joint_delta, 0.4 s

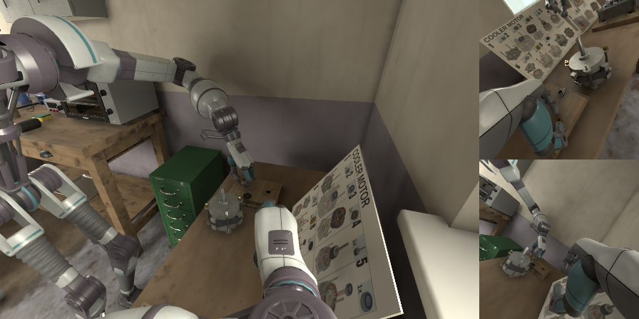R joints 76 30 -42 71 119 -80 -76, 771 -63 169, -9 56 -82, -14 81 57, 19, tips 24 31 133, 25 86 135, 8 54 93. L joints 74 73 -73 118 58 -42 18, 601 294 27, -3 2 -100, -83 56 3, 8, tips 25 -38 133, 27 -78 135, 8 -54 93. Torso joints 458. Base. Camera 811 -359 535, -27 82 -51, 96 28 -4

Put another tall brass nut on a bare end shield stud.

Rt500499500i500500500m500501500 L497499499498496503501499t500500500i500500500m500500500 B500500500
